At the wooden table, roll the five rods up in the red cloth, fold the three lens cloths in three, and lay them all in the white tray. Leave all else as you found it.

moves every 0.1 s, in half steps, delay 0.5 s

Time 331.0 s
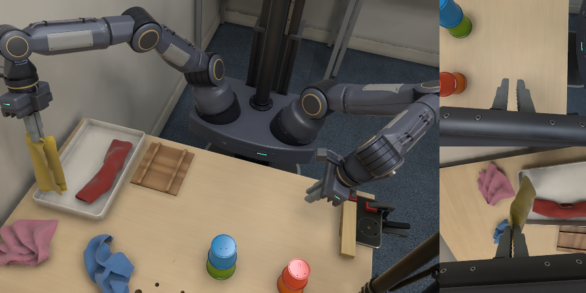C549 R406683406506594466530531590003e461645475 L574706390459590513530500595013e653662438

R508536537499498503500
R507536540499496503500e516476528
R508538542498496504500e516478528
R510536541
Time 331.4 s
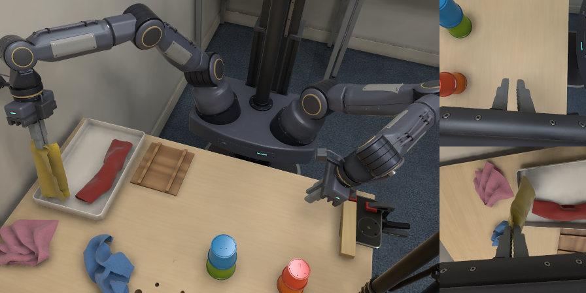C549 R407689407506594466529531590003e464642478 L574706390459590513530500595013e653662438

R510536541499498503500
R507536540498496504500
R505538541498496504500
R508536542499496503500
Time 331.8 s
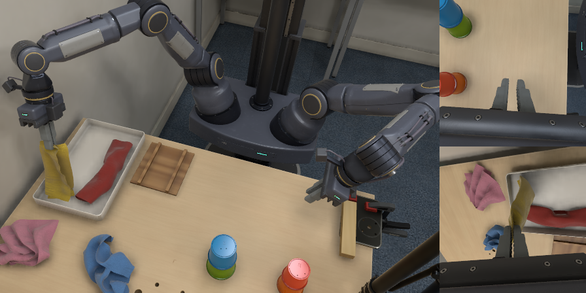C549 R408697414504594466527532591003e467636484 L574706390459590513530500595013e653661438

R508536542499496503500
R508536542498496504500
R507536540
R507536540498498504500
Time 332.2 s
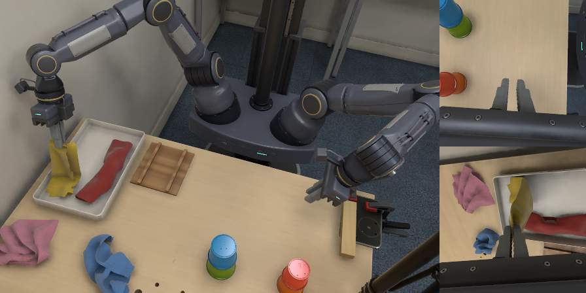C549 R410705422503593464524534591003e469633491 L574706390459590513530500595013e653662438

R508534537499496503500
R505520525499498503500
R502508511
hold
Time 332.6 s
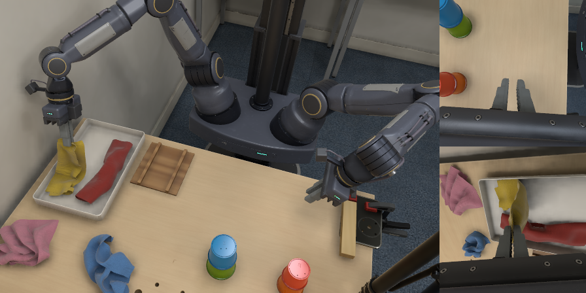C549 R411713430502593463520536591003e469631497 L574706390459590513530500595013e653662438

hold
hold
hold
R505514516498498501500
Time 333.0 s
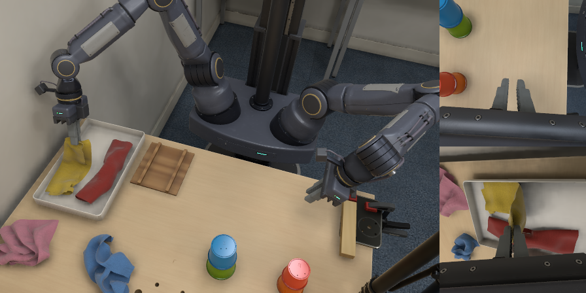C549 R412719436500593462518537591003e469631500 L574706390459590513530500595013e653662438

R507530531498496501500
R507536540497496502500
R507536540498496504500
R507536540499496503500
R508538542499496503500
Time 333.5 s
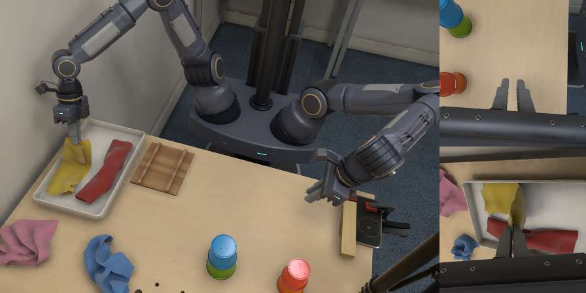C549 R413720437500593462518537591003e469631501 L574706390459590513530500595013e653662438

R509536539499496503500
R508534537498496504500
R506532534498496504500
R506530534498498504500
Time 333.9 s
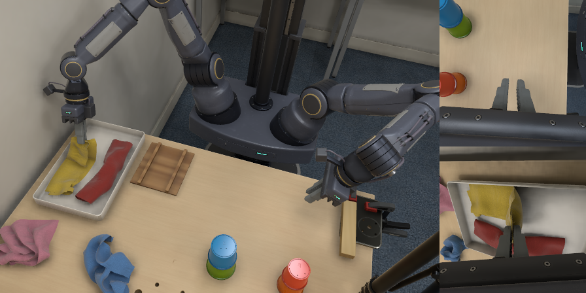C549 R414728445500592461514539591003e469630504 L574706390459590513530500595013e653662438

R506526529499498503500
R505520525499496503500
R505518520499496503500
R503516521498498504500
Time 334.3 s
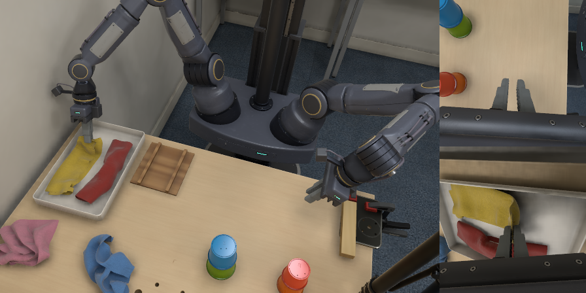C549 R415735453499591459511541591003e468631506 L574706390459590513530500595013e653662438

R503514517
R502512515
R503508510
R502504508
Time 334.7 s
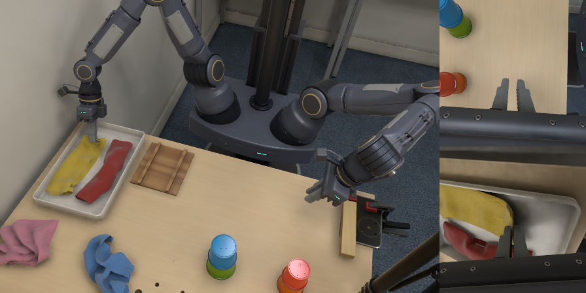C549 R416740458498591459508541591003e466631507 L574706390459590513530500595013e653662438

R502502503
hold
hold
hold
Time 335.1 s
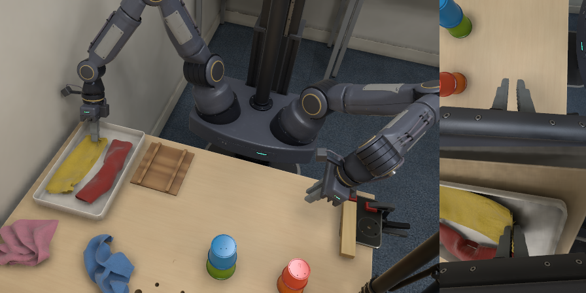C549 R417743461497591458507542590003e466631508 L574706390459590513530500595013e653662438

R499500503500498500523
hold
hold
hold
hold
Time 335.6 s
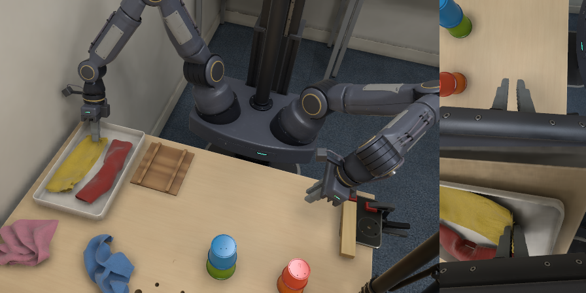C549 R417743461497591458507542590003e466631508 L574706390459590513530500595013e653662438

hold
hold
hold
R503504501
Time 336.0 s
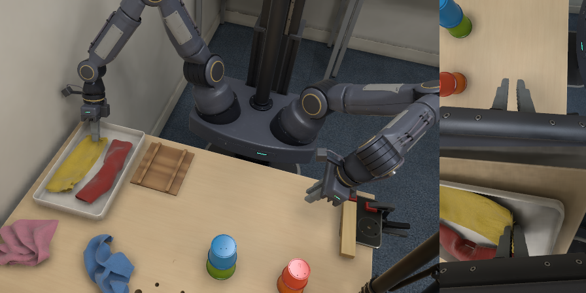C549 R417743460497590457506543590023e465631508 L574706390459590513530500595013e653662438

R502502503
R504496507
R504488514
R503474517
R504462519
R504454514
